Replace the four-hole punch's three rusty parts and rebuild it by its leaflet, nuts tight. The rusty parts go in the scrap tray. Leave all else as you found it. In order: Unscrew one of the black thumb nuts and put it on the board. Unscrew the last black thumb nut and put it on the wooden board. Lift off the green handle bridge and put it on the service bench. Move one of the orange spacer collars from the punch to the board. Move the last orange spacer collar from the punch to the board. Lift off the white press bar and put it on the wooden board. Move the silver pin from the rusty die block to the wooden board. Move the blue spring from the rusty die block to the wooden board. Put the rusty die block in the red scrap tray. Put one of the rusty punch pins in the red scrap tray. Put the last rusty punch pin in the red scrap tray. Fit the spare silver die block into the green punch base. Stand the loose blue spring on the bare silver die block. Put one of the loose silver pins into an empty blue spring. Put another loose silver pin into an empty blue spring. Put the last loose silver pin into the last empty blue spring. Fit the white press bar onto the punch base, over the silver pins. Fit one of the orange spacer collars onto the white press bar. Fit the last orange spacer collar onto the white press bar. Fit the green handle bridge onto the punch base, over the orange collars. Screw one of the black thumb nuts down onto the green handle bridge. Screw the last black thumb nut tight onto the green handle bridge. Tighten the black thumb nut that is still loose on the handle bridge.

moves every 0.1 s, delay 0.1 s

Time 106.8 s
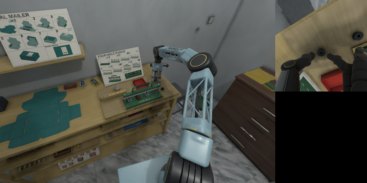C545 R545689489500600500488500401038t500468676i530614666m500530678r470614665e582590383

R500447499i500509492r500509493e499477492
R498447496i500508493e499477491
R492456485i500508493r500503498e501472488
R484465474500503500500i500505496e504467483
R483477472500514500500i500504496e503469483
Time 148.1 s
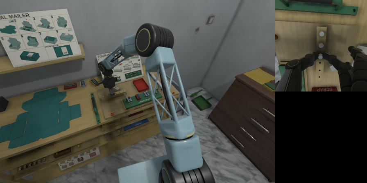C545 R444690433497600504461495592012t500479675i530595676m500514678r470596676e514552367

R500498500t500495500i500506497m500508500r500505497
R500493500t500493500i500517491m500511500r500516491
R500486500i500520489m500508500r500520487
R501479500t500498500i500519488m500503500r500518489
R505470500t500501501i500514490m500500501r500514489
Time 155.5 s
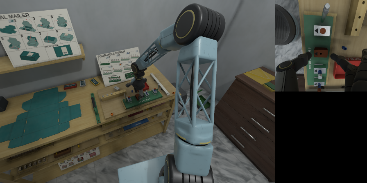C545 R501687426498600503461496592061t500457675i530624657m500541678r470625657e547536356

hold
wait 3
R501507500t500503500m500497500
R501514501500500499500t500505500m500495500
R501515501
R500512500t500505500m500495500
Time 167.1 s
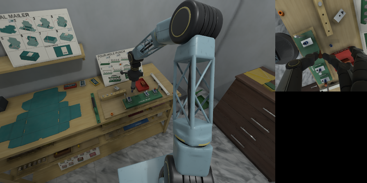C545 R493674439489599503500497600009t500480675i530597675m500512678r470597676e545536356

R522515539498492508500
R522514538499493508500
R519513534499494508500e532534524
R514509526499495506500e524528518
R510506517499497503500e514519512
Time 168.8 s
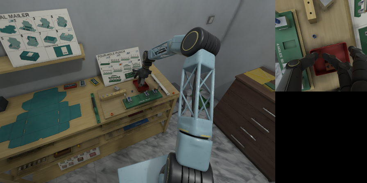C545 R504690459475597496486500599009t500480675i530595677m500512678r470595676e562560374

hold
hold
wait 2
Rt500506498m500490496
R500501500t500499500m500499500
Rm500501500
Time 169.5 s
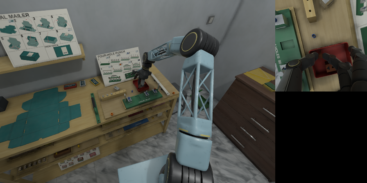C545 R504691459475597496486500599010t500480676i530595677m500513678r470595676e562560374

Rt500499500
Rm500501500
R500499499t500499500
R500496499t500495499i500502499m500505499r500502499
R501491500t500491500i500516491m500511499r500515491
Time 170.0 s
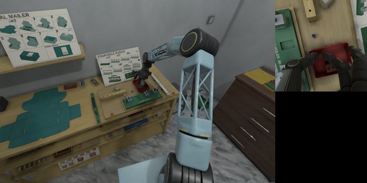C545 R504691459475597496486500599015t500477676i530595677m500516678r470595676e562560374

R505485498t500493500i500519489m500509499r500517491
R511482494500499500500t500497500i500519488m500506500r500517490
R524482487502496497500t500501500i500515489r500516489
R537485481503492493500i500512491r500511491
R543485477504490491500t500502500i500509493r500509492
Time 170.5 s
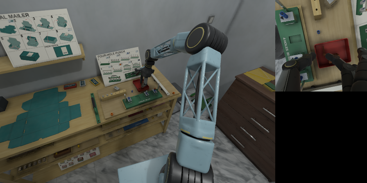C545 R515682454480598498480498598029t500472675i530620661m500524678r470620661e566550366

R543486476504490490500r500504496
R543487477504490490500r500503497
R539489479504490491500r500503497e505477475
R528499485503493493500e503487484
R515508492502495495500r500506494e499496495
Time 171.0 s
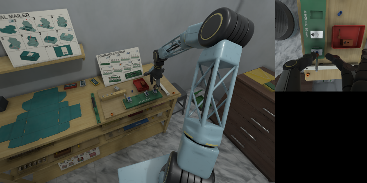C545 R536677443495600504463494593027t500473675i530624657m500524678r470617663e568537353

R505508497
hold
R500500500500500499500
hold
hold
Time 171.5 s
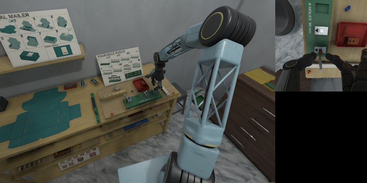C545 R537679442497600505461495592027t500473675i530624657m500524678r470619662e568537353

hold
hold
hold
R501506499t500502500m500497500
R501513499t500504500m500496500
R501514499500501500500
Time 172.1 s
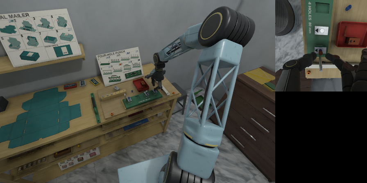C545 R538681442498600505461495592024t500475675i530624657m500522678r470619662e568538354

R500511500t500504500m500496500
Rt500504500m500496500
R500502500m500496500
Rt500504500m500496500
Rt500504500m500496500
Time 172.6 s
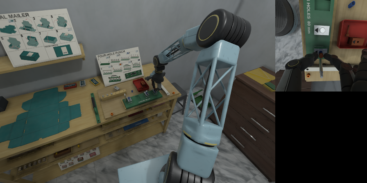C545 R538684442498600505461495592014t500480675i530624657m500517678r470619662e567539355

Rm500496500
Rt500501500m500496499
R500498500t500506497i500495504m500489495r500503498
R500495500t500511495i500493506m500482491r500499501
R500491500t500512495i500493506m500481491r500494504
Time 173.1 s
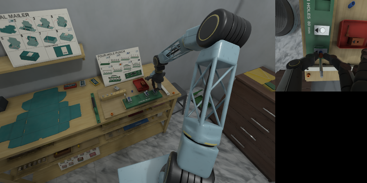C545 R538683442498600505461495592010t500482675i530621660m500515677r470620661e567539355

R500488499t500512495i500492506r500491507
R500483500i500492506r500492506
R500479500i500492506r500492505
R500478500i500492505r500495503
R499480501500500499500i500492505r500496503
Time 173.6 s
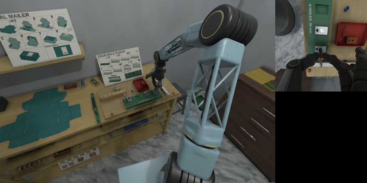C545 R538674441498600505461494592009t500482675i530610669m500514677r470607670e567535350

R491486505500500498500i500494504r500494503
R480494510500500497500i500493504r500495503e488504508
R468508516501500493500i500495503r500500499e484514521
R461519519502500489500i500498501e480523531
R460522520503500487500i500498501e473525532
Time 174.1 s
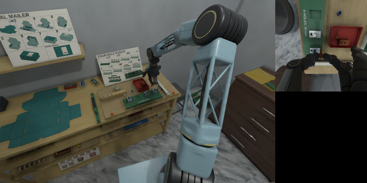C545 R526674448508599506461498592009t500482675i530601674m500514677r470600675e560539357

R463521518503500488500e464522528
R471516514503500490500e464517520
R478512511503500493500
R489506506502500496500
hold
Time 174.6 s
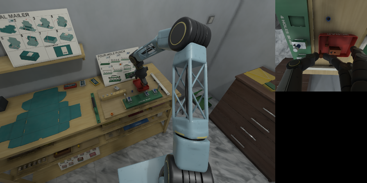C545 R512682455524597510461500592009t500482675i530600675m500514677r470601674e545548367

R500500499
hold
hold
R500500500
hold
hold
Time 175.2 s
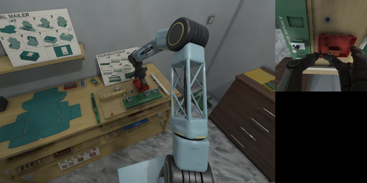C545 R512682455524597510461500592009t500482675i530600675m500514677r470601674e545548367

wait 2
R501509500
R501518500
R500522500
R499518500
R500510500
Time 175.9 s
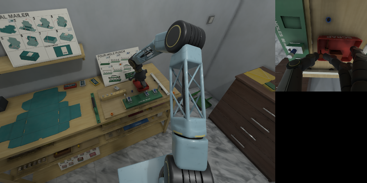C545 R512690455524597510461500592009t500482675i530600675m500514677r470601674e543552371

hold
hold
hold
R500501500t500509497i500499500m500486495r500505497
Rt500503499m500495499r500502499
Rt500499500i500501500m500501500r500500501
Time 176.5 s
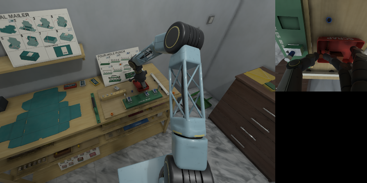C545 R513691455524597510461500592009t500482675i530599675m500515677r470602674e543552371

Ri500501500
Rt500499500m500500499
Rt500499500m500500499
R500496500t500496500i500504497m500504500r500505497
R499491500t500491500i500511493m500509500r500511493
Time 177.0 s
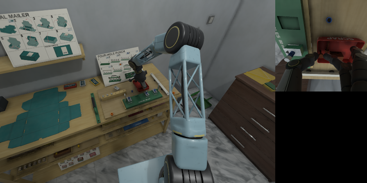C545 R513691455524597510461500592014t500480675i530600675m500517677r470602674e543552371

R494487499t500488501i500517488m500512501r500515490
R488486499500501500500t500488501i500516489m500512501r500509493
R479491500499507501500t500493501i500514490r500511491
R472497501499512503500t500496500i500509493r500509492e489508507
R468501501499515504500i500506495r500511491e488511509
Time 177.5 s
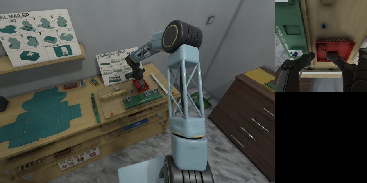C545 R504686455523597507470500595040t500467676i530622659m500531678r470614666e540552371

R468501500499517504500r500507494e486511508
R467500500500517504500i500504496r500505496
R467501500500516505500r500505496
R467501500500516505500
R468501500501516504500i500505496r500505496
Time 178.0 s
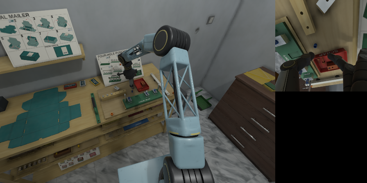C545 R486686455516599501502499600042t500466676i530621660m500531678r470621660e531557374

R468501500501516504500r500504496
R468500500501517505500i500503497r500503497
R468501500502517505500r500503497e488506502
R468501499502516504500r500504496
R468500499502516504500
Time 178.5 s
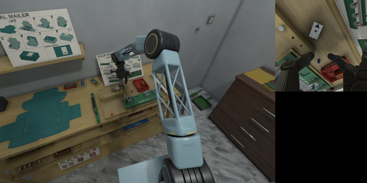C545 R468687455509600500533497594042t500466676i530625657m500531678r470622660e522560375

R467500500502516504500
R470503500502516504500
R473506500503515504500
R483509499502511503500
R492509499501507502500
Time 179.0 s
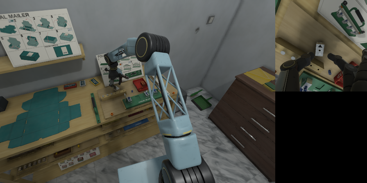C545 R453689455503600502558497581042t500466676i530625657m500531678r470622660e513563375

R498506500501503501500
hold
hold
R501500500500500500500
hold
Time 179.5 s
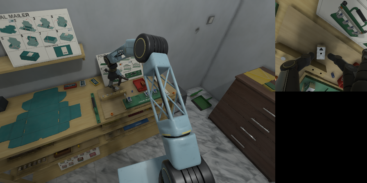C545 R452691455502600503561497579042t500466676i530625657m500531678r470622660e512563375

hold
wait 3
R500507500t500504500m500496500r500503497
R499513500t500505500m500495500
R500515500t500505500m500495500e500508505
R500512499t500505500m500495500e501506504
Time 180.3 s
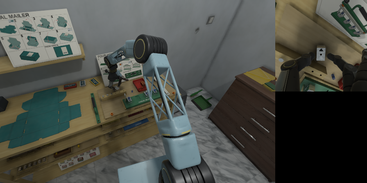C545 R452694455502600503561497579035t500470676i530625657m500528678r470621660e512565376

R501507500t500505500m500495500e501503502
Rt500505500m500495500e500501500
Rt500502500m500495500
Rt500505498i500499501m500491497r500503497
Rt500516494i500493506m500476490r500500499
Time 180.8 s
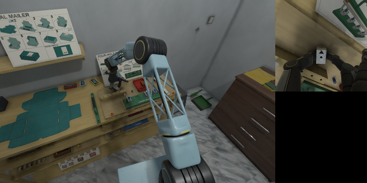C545 R452697455502600503561497579026t500474676i530625657m500523679r470621661e512566377

Rt500526489m500462481r500496503
R500498499t500528488i500493506m500460479r500494505
R500496500t500528488i500492506m500459479r500494504
R500494500i500492506r500496503
R500492500i500492506m500459478r500497502
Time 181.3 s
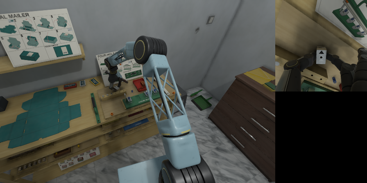C545 R452696455502600503561497579023t500476675i530614666m500522678r470611668e512566376

R499485499i500492505r500495503
R497477499i500492505r500497502
R491468497500499500500i500493504r500497502
R485464496500496500500i500493504r500496502
R484470496500490500500i500494503r500497501e500491494
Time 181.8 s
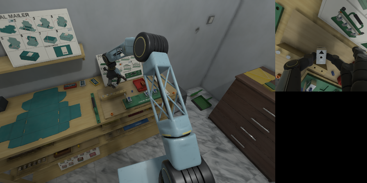C545 R448683454502600503559497581023t500476675i530603673m500522678r470606671e511560372

R487479497500485500500e503496499
R490483498500482500500i500496502r500496502e503498500
R489483497500482500500i500496502r500494503e502498499
R488483496500482500500
R489484497500482500500
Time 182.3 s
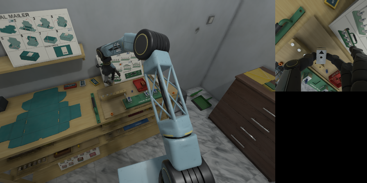C545 R442673453501600504530496595023t500476675i530597676m500522678r470599674e513558371

R490484497500482500500i500498500r500496502
R489484496500482500500
R489484496500482500500
R489483497500482500500
R489483498500483500500
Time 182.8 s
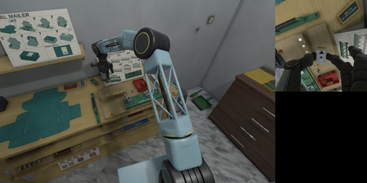C545 R435664451500600504495496600023t500476675i530594676m500522678r470596676e513557371

R489483497500483500500
R489484496500482500500e501502502
R489484497500482500500
R490484498500482500500
R488485496500482500500
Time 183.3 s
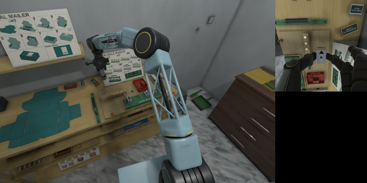C545 R429656449498600503461496592023t500476675i530594676m500522678r470595676e513557371

R487490496500482500500
R487497497500483500500
R491508497500483500500
R495519498500485500500
R499535500500491500500e501516511
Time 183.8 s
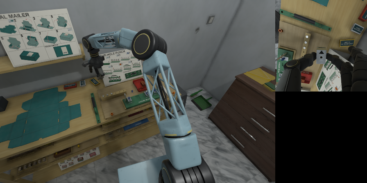C545 R424657448498600503434497575023t500476675i530594676m500522678r470595676e511561373

R500547500e501519513
R500552500e498520512
R500551500e496521511
R501551500e496522510
R501547500e496521509
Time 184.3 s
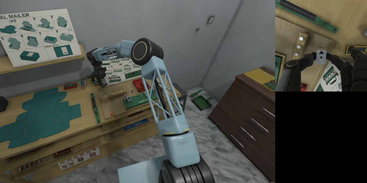C545 R424686448498600502432497573023t500476675i530594676m500522678r470595676e509573380

R500535499e497516507
R500523499
R500511500
hold
hold
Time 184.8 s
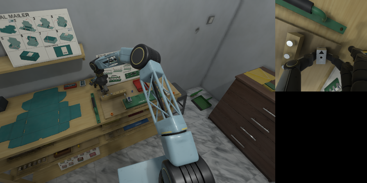C545 R424697448498600502432497573023t500476675i530594676m500522678r470595676e508579382

hold
R500500499t500514495m500478491
Rt500501500m500499500
R500501500t500499500m500501500
R500501500t500499500
Rt500499500
R500500500t500499500i500502499m500501500r500502499
R500495500t500495500i500504498m500505500r500504498
R500488500t500490500i500516491m500509500r500516491
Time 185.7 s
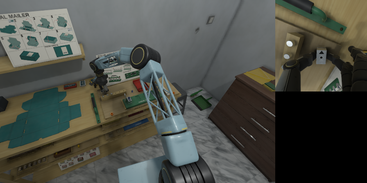C545 R424697448498600502432497573029t500473676i530595676m500525678r470596676e508578382

R500480500t500487500i500520489m500512500r500520488
R501473500t500487500i500517490m500512500r500519487
R501462500t500490500i500515490m500509500r500514489
R500452499t500494500i500510492r500510492e506479491
R500447499i500508494m500503500e506479490
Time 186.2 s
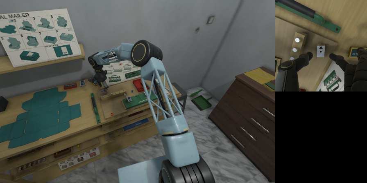C545 R424682448497600503432496573058t500458676i530619662m500540678r470619661e510570378

R501450501e504481490
R501461501500505500500r500501499e501485491
R500476500499510500500i500501499
R500489500499514499500
R500497500500516499500
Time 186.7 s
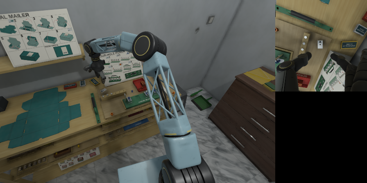C545 R424661448497600503440496580061t500457676i530624657m500541678r470624657e510562374

R500500499500517500500
R500500499500518500500
R500500500500518500500
R500500500500518500500
R500500500500518500500
